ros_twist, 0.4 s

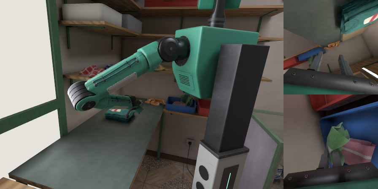R 749 -418 933, 55 -40 -73, -60 42 -68, 10. L 439 235 966, 74 -47 -48, 67 55 50, 46. Base. Camera -585 594 1387, 90 -34 -28, -34 -94 5

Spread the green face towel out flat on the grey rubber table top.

right_twist: {linear: {x: -0.068, y: 0.049, z: -0.069}, angular: {x: 0.16, y: 0.24, z: 0.00}}
right_gripper: {position: 0.007}
left_twist: {linear: {x: 0.000, y: 0.000, z: 0.000}, angular: {x: 0.00, y: 0.00, z: 0.00}}
left_gripper: {position: 0.046}
cmd_vel: {linear: {x: 0.000, y: 0.000}, angular: {z: 0.000}}
